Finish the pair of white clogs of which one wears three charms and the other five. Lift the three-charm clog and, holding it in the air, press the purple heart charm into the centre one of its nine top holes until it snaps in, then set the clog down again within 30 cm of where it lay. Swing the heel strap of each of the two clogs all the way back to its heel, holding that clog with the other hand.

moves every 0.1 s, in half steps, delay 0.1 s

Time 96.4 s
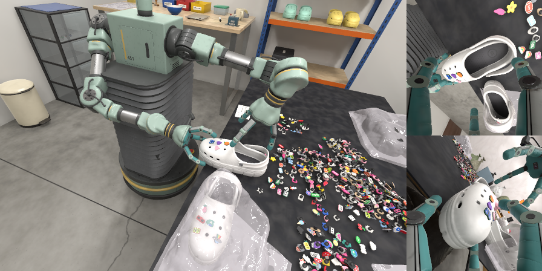C540 R515632393594514468479450416121t500426647i550529647m437537647e394613435 L546607381476597508592526469142t500582647i571459647m429459647e574573441

R433488525e429494497
R418486529
R409482533t500501500
R404482537
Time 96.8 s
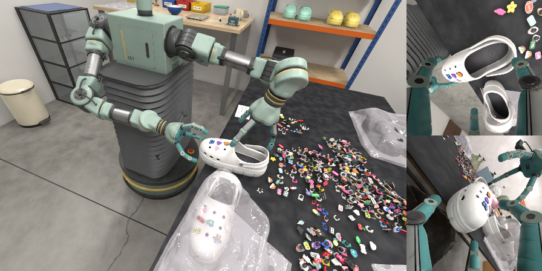C540 R505631396594514468478450416122t500425647i550529647m437537647e383613434 L546606381476597508592526469142t500582647i571459647m429459647e574573441

R402482537
R418484532
R448490521
hold
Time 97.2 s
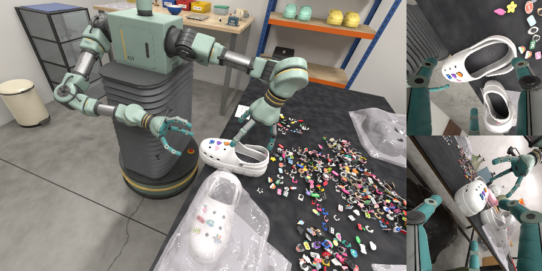C540 R490628402594514468478450416121t500426647i550529647m437537647e367612437 L546606381476597508592526469142t500582647i571459647m429459647e574573441

hold
hold
hold
R498496501
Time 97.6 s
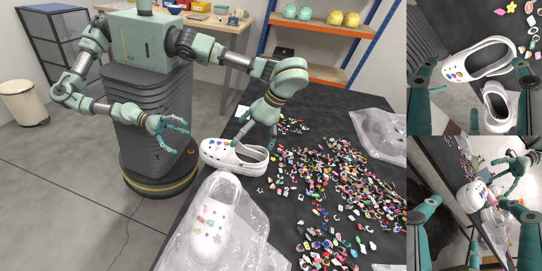C540 R487628403594514468479450416121t500426647i550529647m437537647e364612437 L546607381476597508592526469142t500582647i571459647m429459647e574573441

L497496502500498500500
L492498503500494497500
L485498504503488495500
L475500504505482491500
L467502506506476488500e496498488
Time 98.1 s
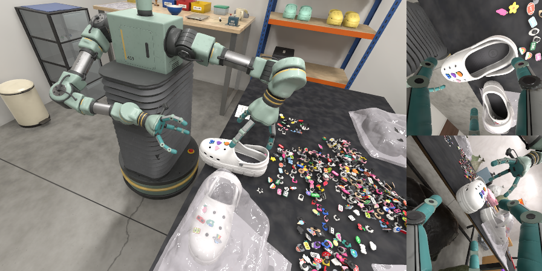C540 R487628403594514468479450416121t500426647i550529647m437537647e364612437 L544607381477597508594524475142t500582647i571459647m429459647e574573440

L459504507506468485500e494498482
L452504507505462483500e492500481
L447504511506456482500e494496482
L444504513504452482500e492494481
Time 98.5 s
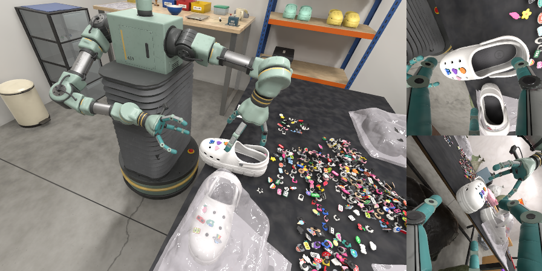C540 R487628403594514468479450416121t500426647i550529647m437537647e364612437 L538608381484598508598517491142t500582647i571459647m429459647e573573438

L445506518502450480500e492494481
L445506521500448480500e492492481
L447506524497446480500e492492481
L451504526495446481500e495490484
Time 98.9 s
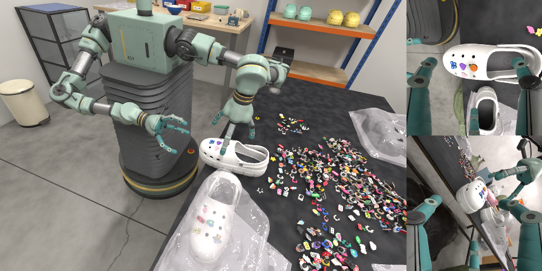C540 R487628403594514468479450416121t500426647i550529647m437537647e364612437 L529610384493600506598505520142t500582647i571459647m429459647e572572435

L455504528493448485500e494490487
L461504528492450486500e497490490
L467504529491454489500e494492489
L471504528493460491500e495494491
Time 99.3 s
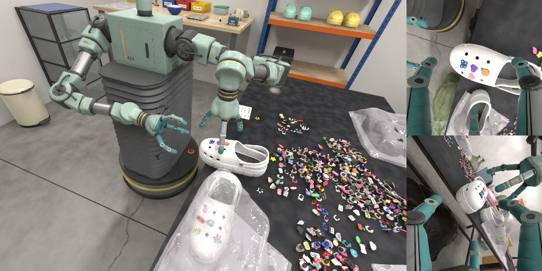C540 R487628403594514468479450416121t500426647i550529647m437537647e364612437 L522611388503600501586497550142t500582647i571459647m429459647e571569432

L477502523492466493500e498492494
L482500519493474495500e499496496
L488500514495482497500
L493498511
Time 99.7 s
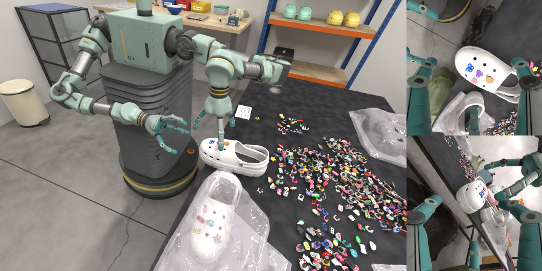C540 R487628403594514468479450416121t500426647i550529647m437537647e364612437 L519612391506600498577496563142t500582647i571459647m429459647e571568432

hold
L499498506500498500500
hold
L500496503
hold
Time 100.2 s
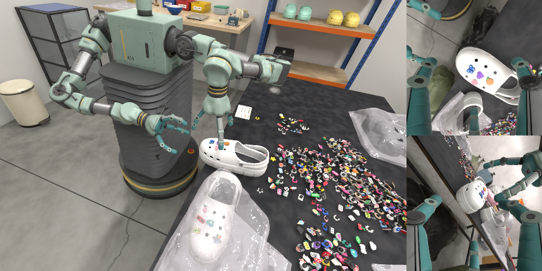C540 R487628403594514468479450416121t500426647i550529647m437537647e364612437 L518612391507600498575496566142t500582647i571459647m429459647e571568431

L501500502
L501526502
L504558502
L506580501e491600512
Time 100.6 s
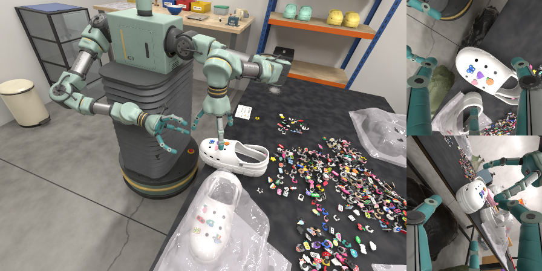C540 R487628403594514468479450416121t500426647i550529647m437537647e364612437 L518613391507600498575496566142t500582647i571459647m429459647e571568431

L506584501e487606516
L504576502
L504566502
L502554503
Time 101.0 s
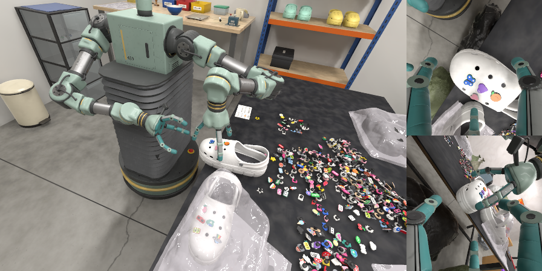C540 R487628403594514468479450416121t500426647i550529647m437537647e364612437 L519626391506600498575496566142t500582647i571459647m429459647e569584434

L504544502
L501528502
hold
hold
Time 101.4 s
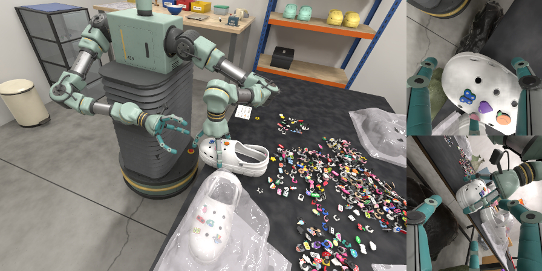C540 R487628403594514468479450416121t500426647i550529647m437537647e364612437 L520635391507600498575496566142t500582647i571459647m429459647e567593436

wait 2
Lt500495500i496502500m504503500
hold
Lm504502500
Lt500497499i497502499m503502499
Lt500497500i497502500m504502500
Lt500497500i497502500
Lt500497500i496502500m504502500
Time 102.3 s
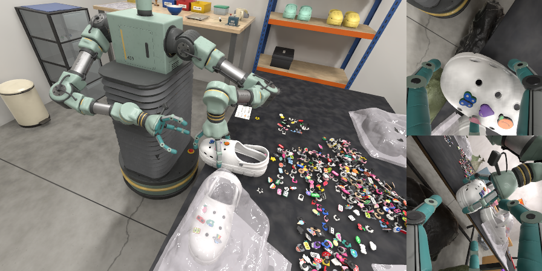C540 R487628403594514468479450416121t500426647i550529647m437537647e364612437 L520635391507600498575496566133t500575647i564463647m436463647e567593436

Lt500497500m504502500
Lt500497500i497502500m504502500
Lt500497500i497502500m499500500
Lt500497500i497502500m499500500
Lt500497500i497502500
Lt500501500i496502500
Lt500502500
Li496502500
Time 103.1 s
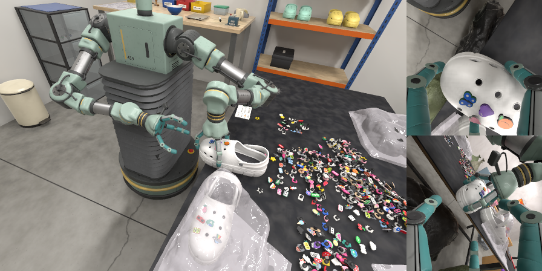C540 R487628403594514468479450416121t500426647i550529647m437537647e364612437 L520635391507600498575496566123t500571647i557467647m438465647e567593436

Lt500488501i487508501m514508502
Lt500474501i470517499m532518501
Lt500463498i457525492m546526495
hold
Lm543527494
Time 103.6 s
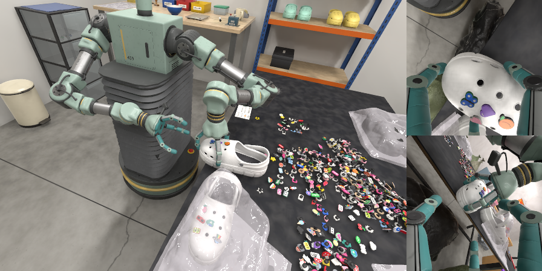C540 R487628403594514468479450416121t500426647i550529647m437537647e364612437 L520635391506600498575497566114t500567647i553469647m442465647e567593436

hold
L500498503
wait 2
L503476500
L510454497
L530428484499506498500
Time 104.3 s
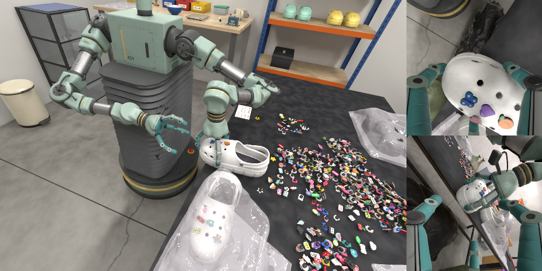C540 R487628403594514468479450416121t500426647i550529647m437537647e364612437 L520634391506600498575496566114t500566647i553469647m442465647e567593436

L549418472499512498500
L566428458499524498500i459523492m542529494e515452503
L569448455500534500500e511470507
L552470466500530500500e507482505
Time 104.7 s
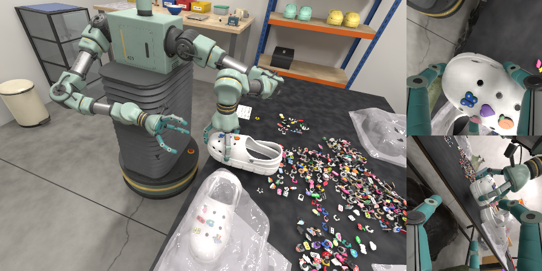C540 R487628403594514468479450416121t500426647i550529647m437537647e364612437 L528623386506600497580497560114t500566647i553469647m442465647e570583436

L529482482
hold
hold
hold
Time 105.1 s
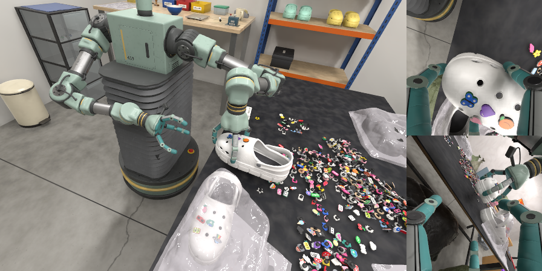C540 R487628403594514468479450416121t500426647i550529647m437537647e364612437 L533620382505600497586497551114t500566647i552469647m442466647e571581437

hold
L522492485499514498500
L544488468499530498500e499504498
L561486454499544498500e499504498
L568486451499548498500e499496496
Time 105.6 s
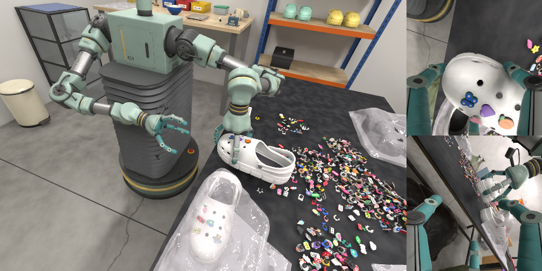C540 R487628403594514468479450416121t500426647i550529647m437537647e364612437 L536620380505600496589497545114t500566647i552469647m442466647e571582437

L567484450499548498500
L566484448499548498500
L562484449499548498500
L557484447498550497500
